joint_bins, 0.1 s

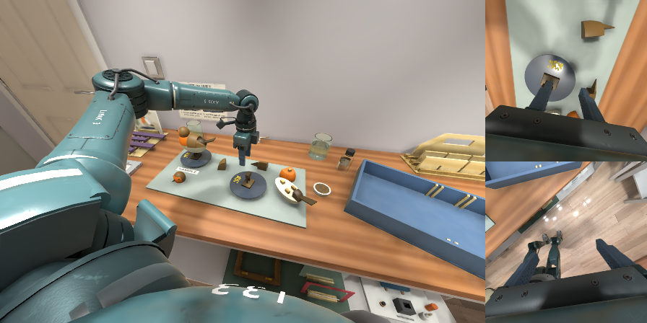R joints -17 119 41 111 -56 98 -142, 354 -325 320, 0 0 -100, 0 -100 0, 110. L joints 110 54 -118 90 -78 78 138, 498 330 119, 0 0 -100, 96 27 0, 52. Torso joints 465. Base. Head 36 39. Camera 99 51 490, 63 46 -62, 59 -81 0

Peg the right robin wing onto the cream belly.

128 128 128 128 128 128 128 255 128 134 128 121 126 130 131 120 128 128 128 128 128 128
